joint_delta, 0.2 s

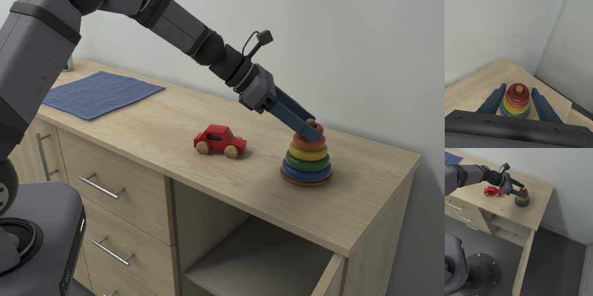R joints -45 34 91 -70 43 -76, 601 290 918, 77 -13 -62, -16 -99 0, 70. Torso joints 695. Camera 331 -489 1306, 9 87 -48, 99 -11 -1

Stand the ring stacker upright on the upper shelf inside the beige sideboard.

R483505527404527605500
